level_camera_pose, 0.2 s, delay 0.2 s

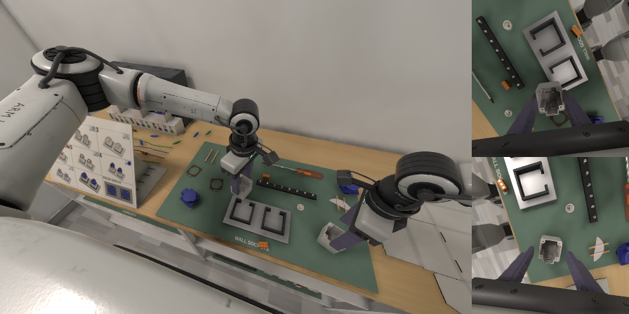R 289 456 140, 0 100 0, 66 0 75, 75. L 19 447 288, 0 100 0, -61 1 -80, 54. Base. Camera 546, 0 74 68, 100 0 0
R572614285500600500566500575075 L505612322500600500439501420054 B500500500

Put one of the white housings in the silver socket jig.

L506610313500600500402500481044
